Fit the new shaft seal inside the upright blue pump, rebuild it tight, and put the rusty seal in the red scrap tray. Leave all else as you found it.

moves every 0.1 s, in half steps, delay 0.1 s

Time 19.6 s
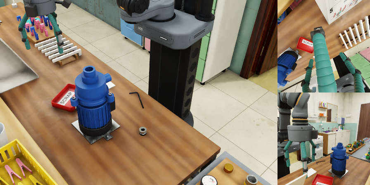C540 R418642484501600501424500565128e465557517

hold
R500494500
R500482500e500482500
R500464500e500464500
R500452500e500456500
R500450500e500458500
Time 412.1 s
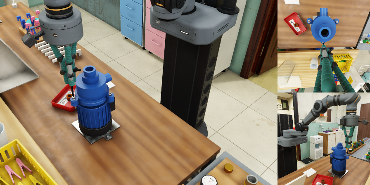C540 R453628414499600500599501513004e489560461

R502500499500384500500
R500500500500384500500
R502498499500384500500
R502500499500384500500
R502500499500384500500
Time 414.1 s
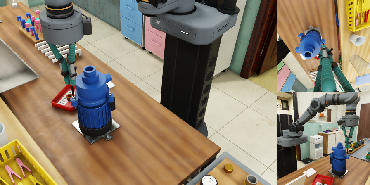C540 R453629415500600500487500401004e483559466

R500510500500484500500
R500506500500546500500
R502506499500594500500
R502506499501614497500
R502506499501618497500
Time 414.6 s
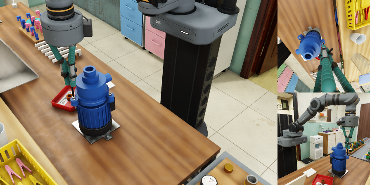C540 R453629415499600500444499417004e483559466

R502506499499618498500
R503506498499618498500
R503506498498620497500
R503506498500618496500
R502506496501618497500
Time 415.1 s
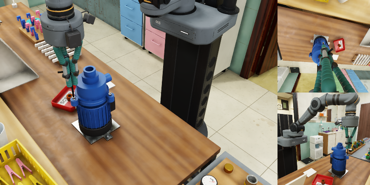C540 R453629415499600500401499514004e485558465

R502506496499618498500
R502506496499618498500
R502506496498618497500
R502506496499618498500
R502506496499618498500
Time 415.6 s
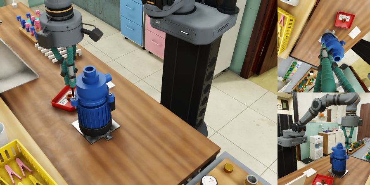C540 R453630415499600500469500595004e486558463

R501506497499618498500e502500499
R500506496497618499500
R500506496497618499500
R500506496499618498500
R498506497499618498500
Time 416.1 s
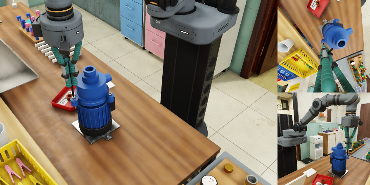C540 R453630415500600500572500570004e487559462

R499506498499618498500
R499506498498618501500
R499506498500618500500
R499506498500618500500
R499506498499618498500
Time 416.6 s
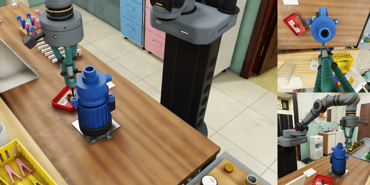C540 R453630415500600500594500467004e490560461

R500506500499618498500
R500506500500610500500
R500506500500568500500
R500506500500526500500
hold
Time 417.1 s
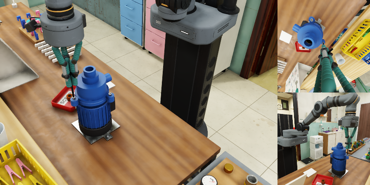C540 R453630415499600499547500412004e492561460

R500506500502502499500
hold
hold
R498500501
R500494500500496500500
R500492500500456500500
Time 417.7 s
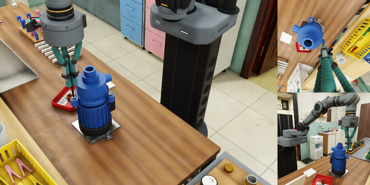C540 R453630415499600500547500412004e492561460

R500494500500408500500
R497498499501388502500
R499500498501384502500
R502500499500384500500
R502500499500384500500
